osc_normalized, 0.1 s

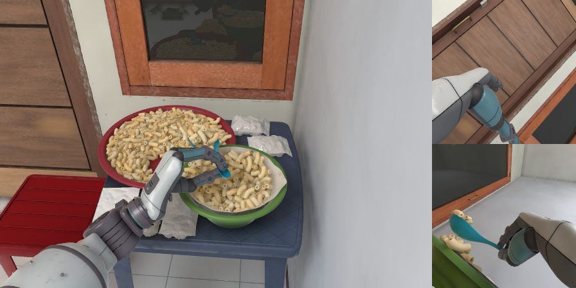R 444 -739 826, 45 -87 -21, 26 -10 96, 0, tips 22 46 153, 33 67 154, 10 65 154. L 637 102 896, 51 -86 -2, -83 -48 -28, 119, tips 21 14 152, 30 -130 154, 6 -130 154. Camera -153 -801 1351, 79 8 -61, 9 -100 -2

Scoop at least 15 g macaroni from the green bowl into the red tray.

[0.094, 0.066, 0.021, -0.028, 0.057, 0.013, 1.00, 0.000, 0.000, 0.000, 0.000, 0.000, 0.000, 0.000, 0.000, 0.000, 0.000, 0.000, 0.000, 0.000, 0.000, 0.000, -1.00, 0.000, 0.000, 0.000, 0.000, 0.000, 0.000, 0.000, 0.000, 0.000]
